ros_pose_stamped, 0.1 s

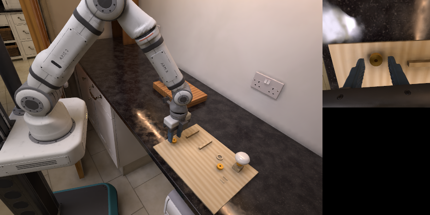R 543 -91 41, -1 0 -100, 90 43 -1, 41. Base. Camera 306 -626 631, 24 76 -60, 97 -25 7
pose: {position: {x: 0.5428, y: -0.0911, z: 0.0406}, orientation: {x: -0.533, y: -0.846, z: 0.001, w: 0.003}}
gripper: {position: 0.0408}
base: {forward: 0.0000, left: 0.0000, turn_left: 0.000}

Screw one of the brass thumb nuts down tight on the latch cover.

pose: {position: {x: 0.5425, y: -0.0914, z: 0.0269}, orientation: {x: -0.533, y: -0.846, z: 0.001, w: 0.002}}
base: {forward: 0.0001, left: 0.0000, turn_left: 0.000}
